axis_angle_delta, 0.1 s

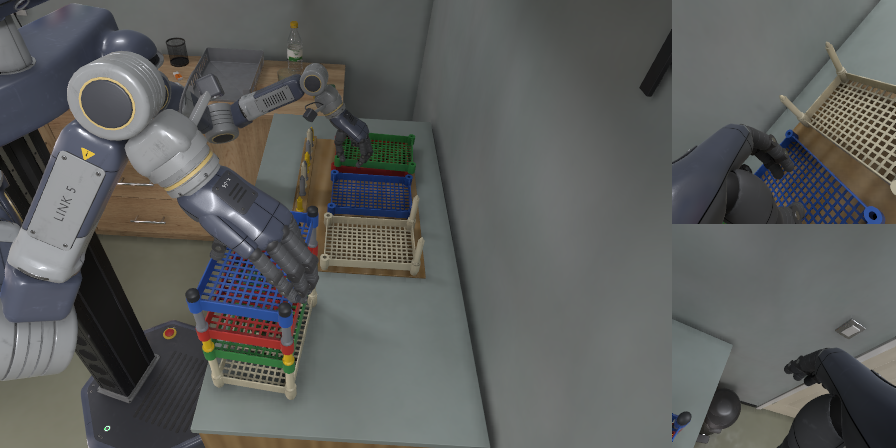R 560 -209 525, 0 0 -100, 100 0 0, 96, tips 15 -12 123, 21 106 124, 4 106 125, -13 107 122, -28 104 102. L 497 469 182, 1 1 -100, -100 4 -1, 32, tips 15 -23 124, 24 -70 125, 7 -70 125, -10 -40 66, -22 -39 59. Base. Camera 733 -520 945, -19 68 -71, 95 30 4

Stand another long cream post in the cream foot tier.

right position: 0.0 0.0 0.0; rotation: 0.26 -0.95 0.18 0.1
left position: -5.5 1.2 -0.6; rotation: -0.03 0.11 -0.99 5.0; gripper: 3.2; thumb: 0.0 0.0 0.0; index: 0.0 0.0 0.0; ring: 0.0 0.0 0.0; little: 0.0 0.0 -0.1
base: 0.0 0.0 0.0
